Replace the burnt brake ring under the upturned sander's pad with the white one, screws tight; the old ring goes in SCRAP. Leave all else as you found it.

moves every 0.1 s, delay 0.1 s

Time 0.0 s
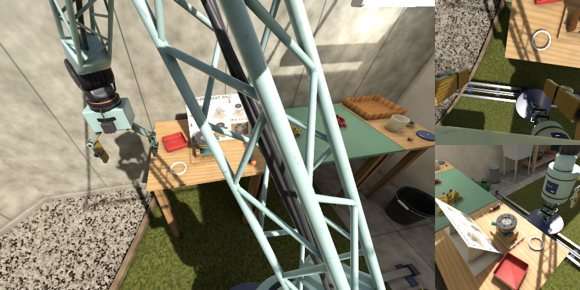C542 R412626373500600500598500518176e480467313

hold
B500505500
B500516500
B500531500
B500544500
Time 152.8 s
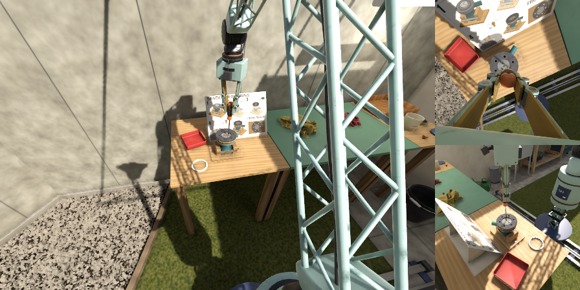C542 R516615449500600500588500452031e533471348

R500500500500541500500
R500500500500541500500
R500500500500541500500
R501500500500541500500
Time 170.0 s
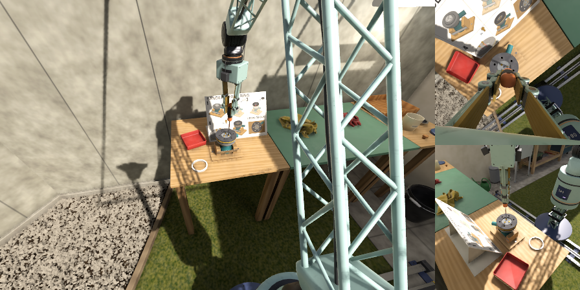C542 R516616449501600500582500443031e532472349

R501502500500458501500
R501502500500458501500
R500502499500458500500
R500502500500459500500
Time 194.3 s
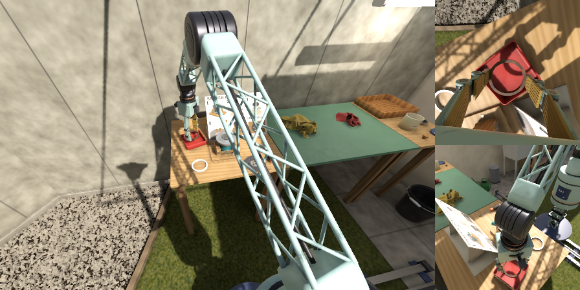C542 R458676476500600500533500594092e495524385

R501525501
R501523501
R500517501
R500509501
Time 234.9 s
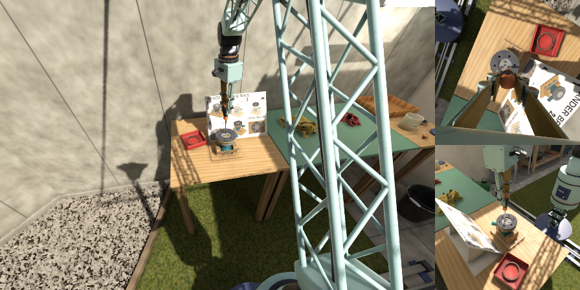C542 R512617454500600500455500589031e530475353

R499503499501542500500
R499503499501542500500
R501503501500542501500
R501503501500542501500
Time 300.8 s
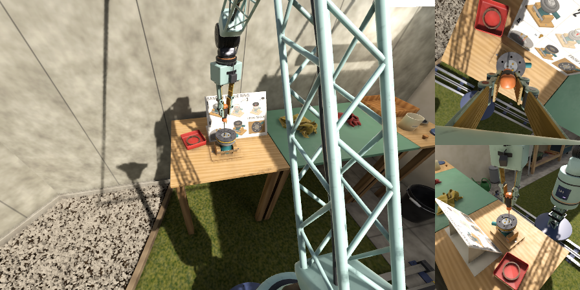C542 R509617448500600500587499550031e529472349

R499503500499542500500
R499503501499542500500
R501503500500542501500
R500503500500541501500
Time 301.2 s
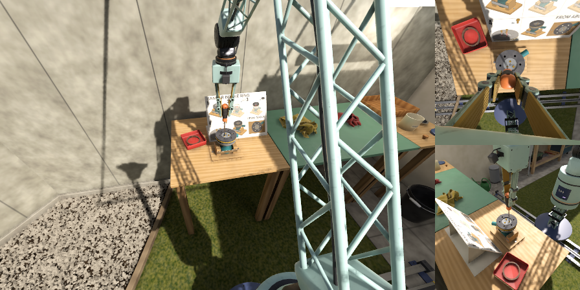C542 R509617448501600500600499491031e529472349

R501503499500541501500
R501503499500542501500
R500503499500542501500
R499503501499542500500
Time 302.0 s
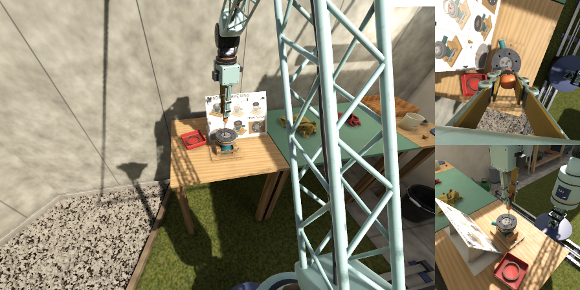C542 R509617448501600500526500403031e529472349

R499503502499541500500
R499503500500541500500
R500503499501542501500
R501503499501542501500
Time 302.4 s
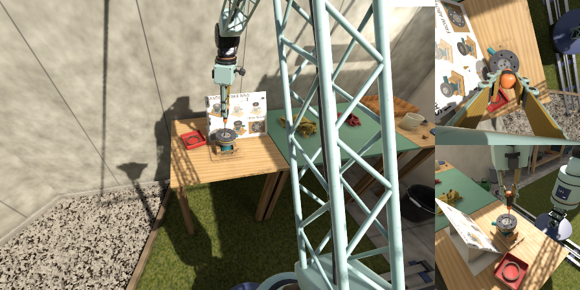C542 R509617448501600499466500406031e529472349

R501503500500542501500
R499503502499542500500
R500500500500532500500
R500495500500516500500
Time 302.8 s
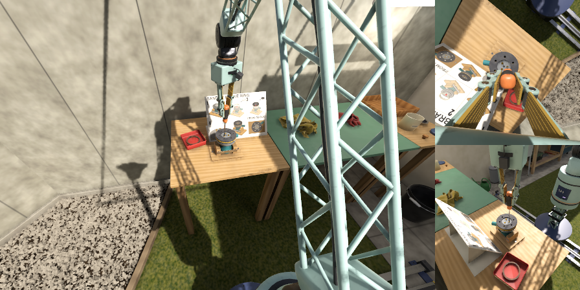C542 R509617448500600500417500444031e529472349

R501493498501495501500
R499494499501475500500
R500498501500463500500
R499500501499459499500
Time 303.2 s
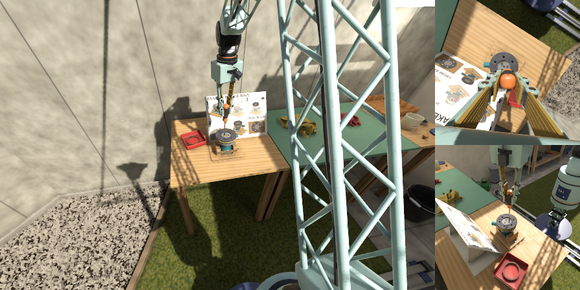C542 R509615448500600501419500441031e530471348

R501500500499459500500
R500500499500460500500
R500500500500460500500
R499499500500459500500
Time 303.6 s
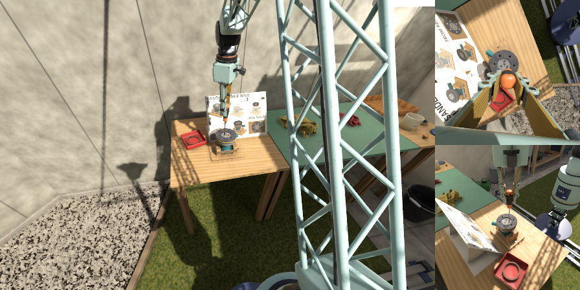C542 R509616448500600500467500406031e529471348

R500500500500459500500
R500500500500459500500
R500500500500459500500
R500499500500459500500
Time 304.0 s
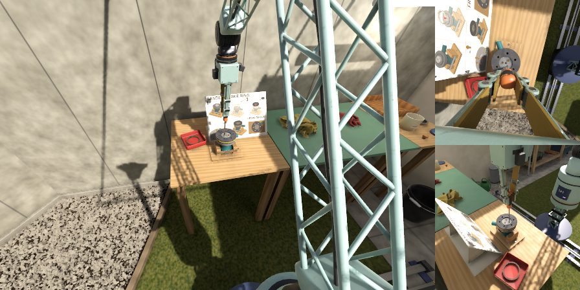C542 R509616448500600500527500404031e529471348

R501499500500459500500
R501500500500459500500
R500500500500459500500
R500500500500459500500
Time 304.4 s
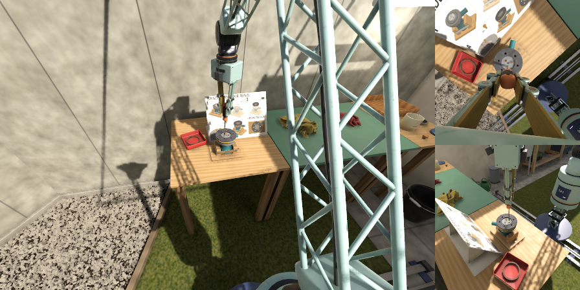C542 R509615448500600500578500437031e530471348

R500499500500459500500
R500500500500459500500
R501500500500460500500
R501500500500460500500
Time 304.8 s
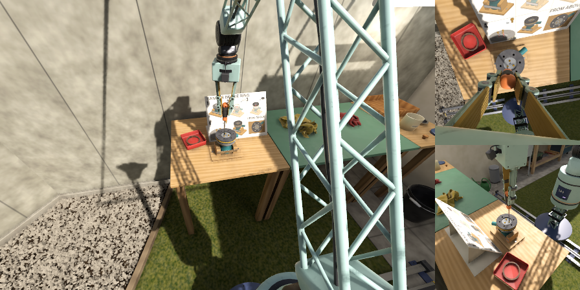C542 R509615448500600500600500493031e530471348

R500500500500459500500
R500500501500459500500
R499500501500459499500
R500500500500459500500
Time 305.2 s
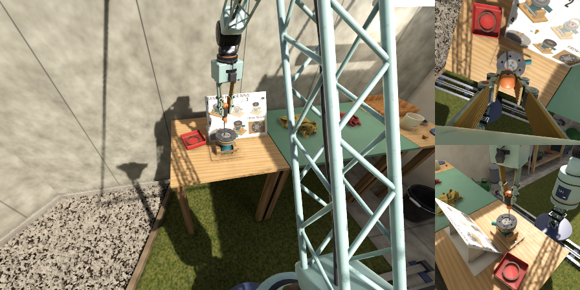C542 R510616448500600500586500551031e530471348

R499499500500459500500
R500499501500459500500
R500500500500459500500
R500500500500459500500
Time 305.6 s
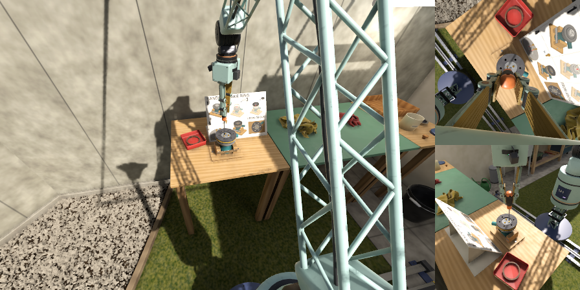C542 R509615448500600500541500591031e529472348

R499500500500459500500
R499500500500459500500
R500500500500459500500
R500499500500459500500
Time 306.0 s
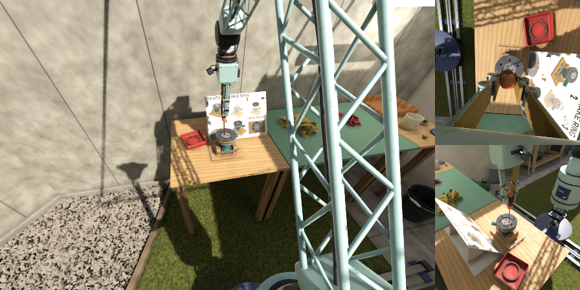C542 R509616448500600500481500598031e529472348

R500500500500470500500
R500500500500486500500
hold
hold
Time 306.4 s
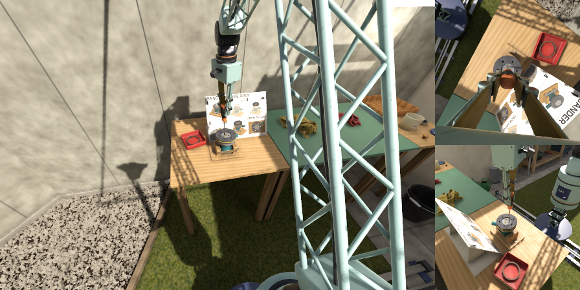C542 R509616448500600500441500581031e529472348

R500500500
R500503500
R500506500500499500500
R500507500
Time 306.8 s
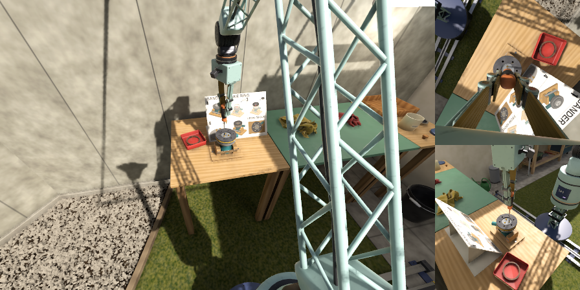C542 R509616448500600500441500581031e529472349

R500505500500503500500
R500503500500517500500
R500503500500532500500
R500503500500540500500
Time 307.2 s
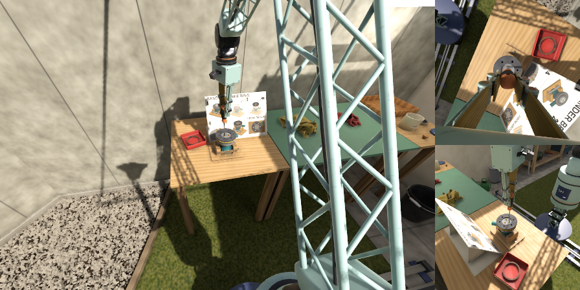C542 R509617448501600500455500589031e529472349

R500503500500542500500
R501503500500542501500
R501503499500541501500
R500503499500541500500
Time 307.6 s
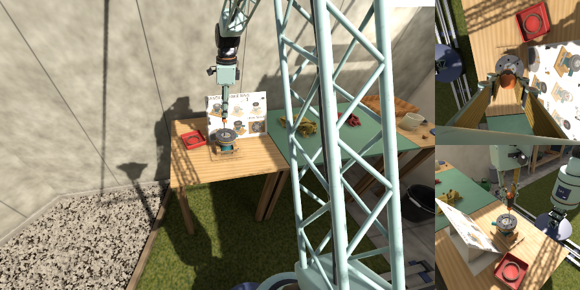C542 R509617448500600500514500599031e529472349

R500503499500542500500
R500503499500542500500
R499503499500542500500
R499503501499542500500
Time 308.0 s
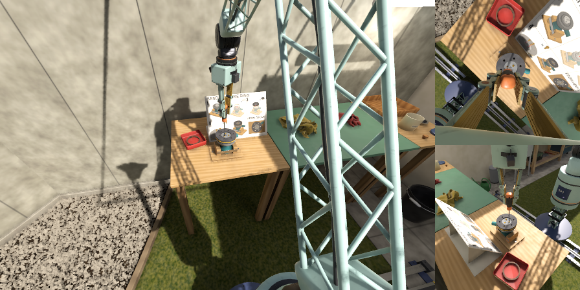C542 R509617448500600501568499573031e529472349

R499503501499541500500
R501503500500541501500
R501503498501542501500
R501503500500542501500
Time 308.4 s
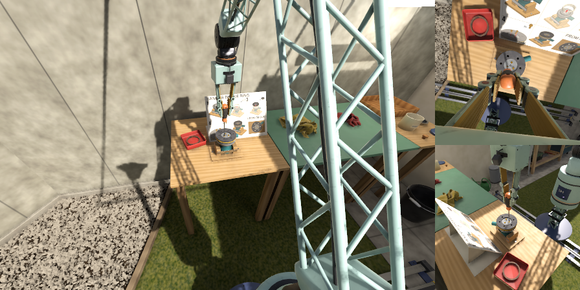C542 R509617448500600500598500520031e529472349

R499503500500541500500
R499503501499542500500
R499503500500542500500
R501503499501541501500
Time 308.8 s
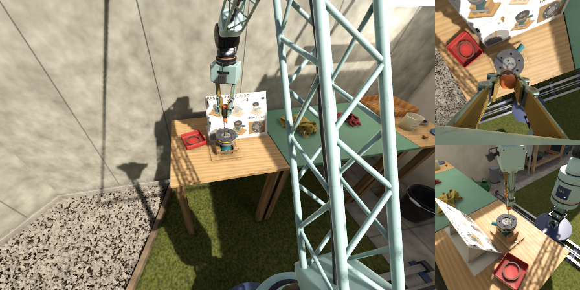C542 R509617448501600500592499460031e529472350

R500503500500542501500
R500503500500542501500
R499503500500541500500
R499503499501542500500
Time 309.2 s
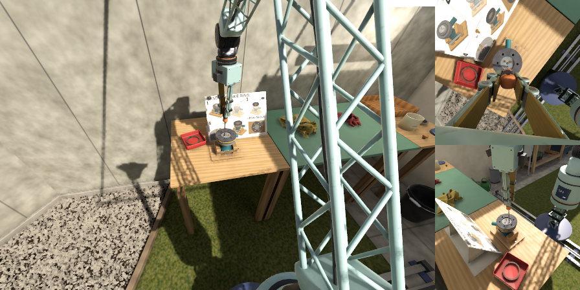C542 R509618448500600500552499415031e529472349

R501503500500542501500
R500503500500542501500
R501503500500542501500
R500503500500541500500
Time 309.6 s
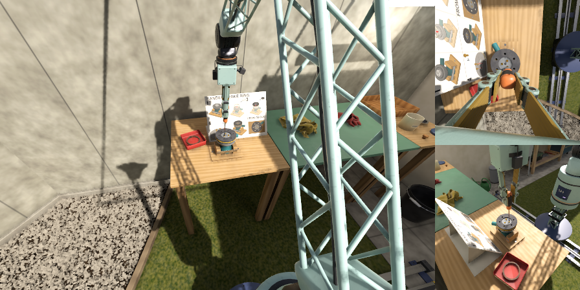C542 R509618448500600500493500400031e529472349

R500503500500541500500
R499503500500542500500
R499503499501542500500
R500503500500541500500
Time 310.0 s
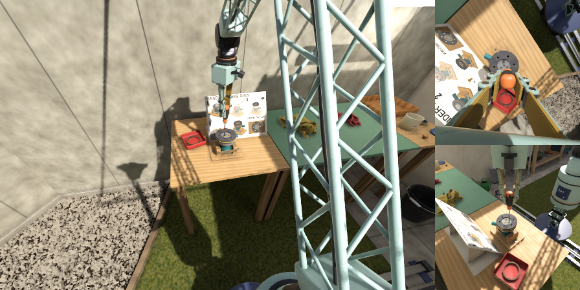C542 R509618448500600500437500422031e529472349

R501501500500537501500
R501497500500523501500
R500493500500505500500
R500493500500483500500
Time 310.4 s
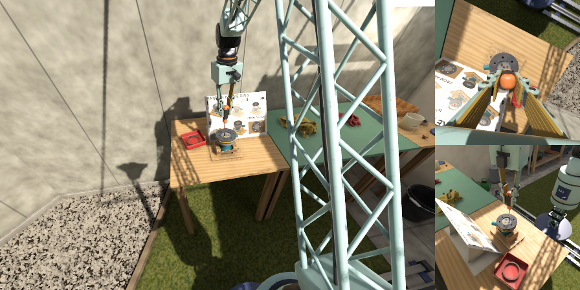C542 R509617448500600500411500455031e529472349

R500497500500466500500
R500500500500459500500
R500500500500460500500
R500499500500460500500
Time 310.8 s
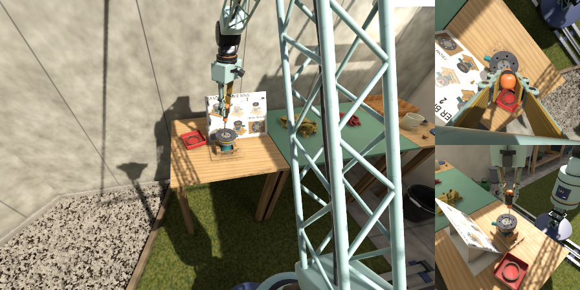C542 R509616448500600500442500419031e530471348

R500500500500459500500
R500500500500459500500
R500500500500460500500
R500499499500459500500
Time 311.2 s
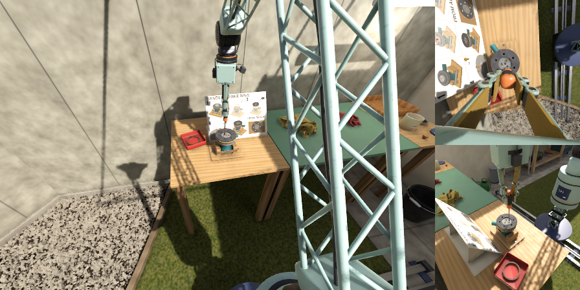C542 R509616448500600500499500400031e529471348

R500500499500459500500
R500500500500459500500
R500500500500459500500
R501499500500459500500
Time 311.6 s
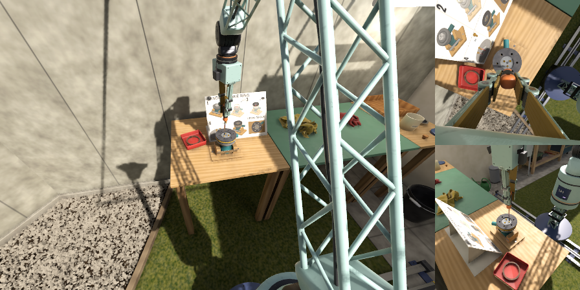C542 R509616448500600500556500417031e530471348

R501499500500459500500
R500500500500459500500
R500500500500459500500
R500500500500459500500
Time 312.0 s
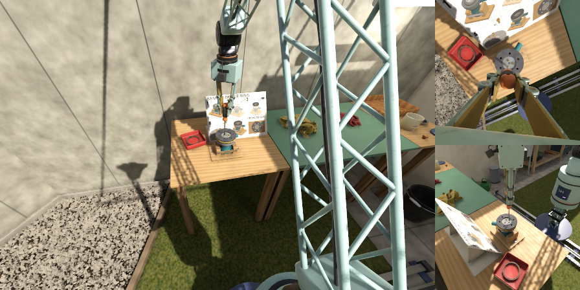C542 R510616448500600500594500465031e530471348

R500500501500459500500
R499500501500459499500
R499500500500459499500
R500500500500459500500
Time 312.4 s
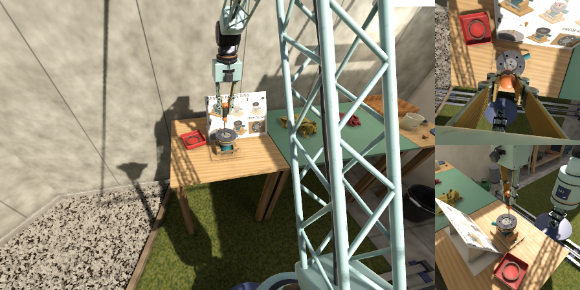C542 R509616448500600500597500525031e529472348

R500500500500459500500
R500499500500459500500
R500499500500460500500
R500500500500460500500
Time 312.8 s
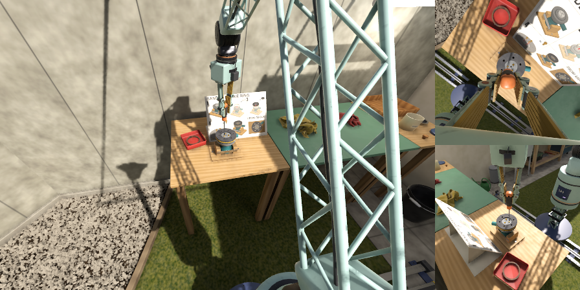C542 R509616448500600500565500576031e529471348

R500500500500459500500
R500500500500459500500
R500500500500459500500
R500500500500459500500
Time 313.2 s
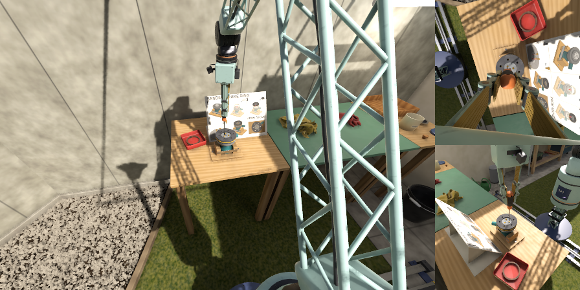C542 R509616448500600500510500600031e529471348

R500499500500459500500
R500499500500459500500
R500500500500464500500
R500500500500479500500
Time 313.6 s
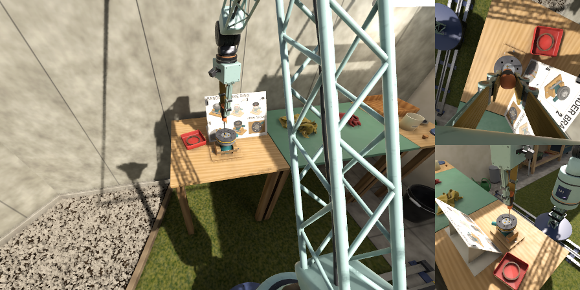C542 R509616448500600500451500587031e529471348

hold
hold
R499503500
R499506500
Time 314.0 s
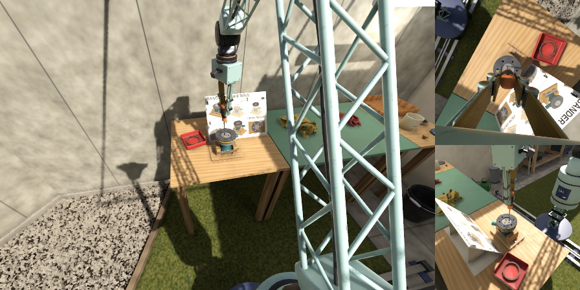C542 R509616448500600500441500581031e529471348

R500507500
R500505500500502500500
R500503500500516500500
R500503500500532500500
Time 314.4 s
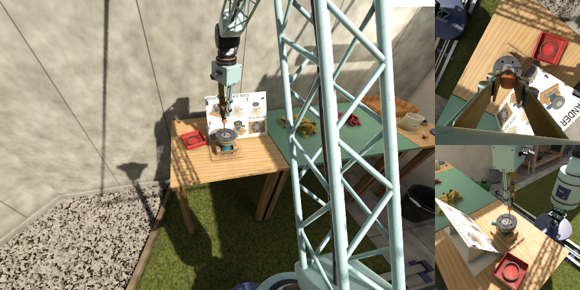C542 R509618448500600500444500583031e529472349

R502503500500540501500
R502503500500542501500
R500503500500542500500
R499503499500542499500
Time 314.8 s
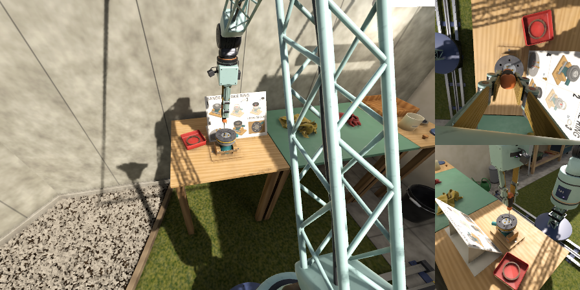C542 R510618448499600500499500600031e529472349

R499503499500542499500
R501503501499542501500
R500503501499541501500
R499503499500541500500
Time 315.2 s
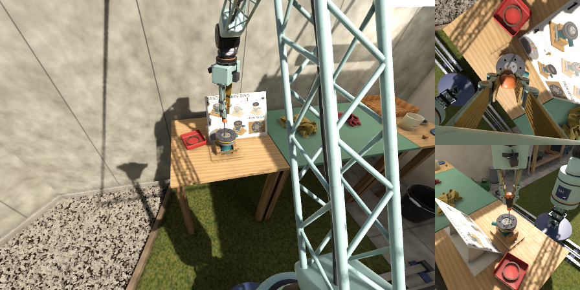C542 R509618448500600500557500582031e529472349

R500503499500542500500
R500503499500542500500
R500503501499542501500
R500503499500542501500
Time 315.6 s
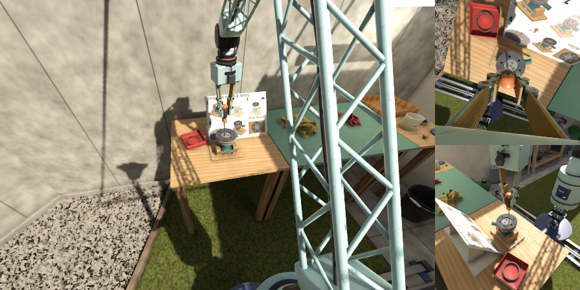C542 R509618448501600500594499535031e529472349

R501503499500541501500
R500503499500541501500
R499503501499542500500
R499503501499542500500
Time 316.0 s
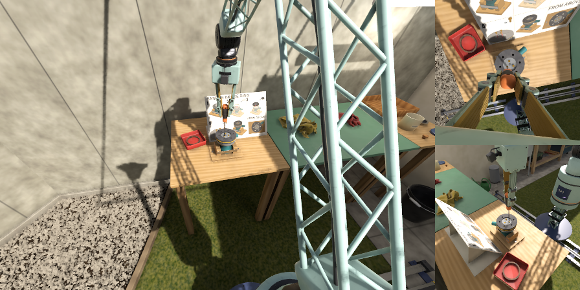C542 R509618448500600501597500475031e529472349

R500503500500541501500
R500503499501542501500
R500503500500542501500
R500503501499542501500
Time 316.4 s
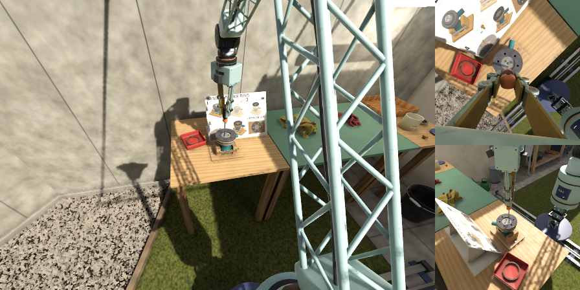C542 R509618448501600500564500423031e529472349

R501503500500541501500
R499503499501541500500
R499503500500542500500
R499503500500542500500
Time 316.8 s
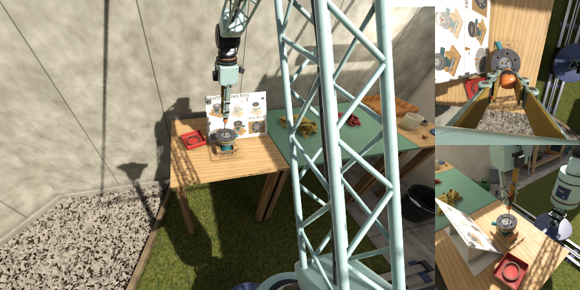C542 R509618448501600500509500400031e529472349

R500503499501542501500
R500503499501542501500
R501503500500541501500
R501503500500542501500
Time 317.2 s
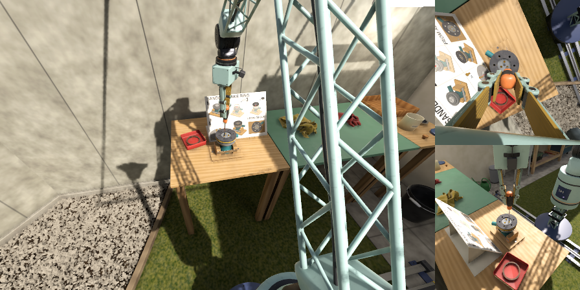C542 R509618448500600500450501413031e529472349

R499503501500542500500
R499502500500538500500
R500497500500523500500
R501493500500504501500
